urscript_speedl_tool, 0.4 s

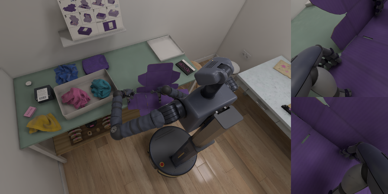R 185 1172 735, 2 99 -14, -16 15 98, 96, tips 15 -12 123, 21 104 125, 4 106 125, -13 107 122, -28 104 102. L -53 1182 718, 22 97 -3, -33 4 -94, 66, tips 14 -7 124, 21 -87 126, 4 -89 126, -12 -88 122, -28 -90 109. Base. Camera 2001, 5 85 53, 100 -6 0

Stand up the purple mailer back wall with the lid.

speedl(in_tool([0.001, 0.015, 0.001, -0.02, -0.01, -0.02]), a=5) # right
rq_move(1) # right
set_thumb([0.000, 0.000, 0.000]) # right
set_index([0.000, 0.000, 0.000]) # right
set_middle([0.000, 0.000, 0.000]) # right
set_ring([0.000, 0.000, 0.000]) # right
set_little([0.000, 0.000, 0.000]) # right
speedl(in_tool([-0.003, 0.000, 0.012, 0.00, 0.00, 0.00]), a=5) # left
rq_move(71) # left
set_thumb([0.002, 0.003, 0.000]) # left
set_index([0.000, 0.000, 0.000]) # left
set_middle([0.000, 0.000, 0.000]) # left
set_ring([0.000, 0.000, 0.000]) # left
set_little([0.000, 0.000, 0.000]) # left
set_base([0.000, 0.000, 0.000])
